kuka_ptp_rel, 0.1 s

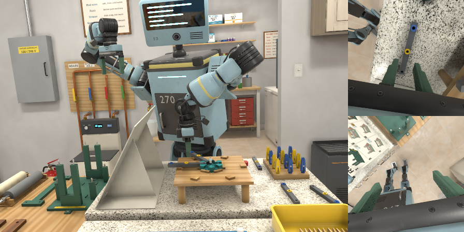R joints 143 43 -90 109 -51 106 -109, 326 -191 1317, 0 0 -100, 0 -100 0, 110. L joints -55 141 44 134 83 -56 -145, 307 196 953, 0 1 -100, 82 58 1, 32. Torso joints 505. Base. Camera 1284 817 1336, -81 -56 -18, -56 82 -6

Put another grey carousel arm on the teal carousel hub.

L: PTP_REL {A1 -0.28, A2 -0.17, A3 -0.24, A4 -0.30, A5 -0.14, A6 0.46, A7 -0.62}
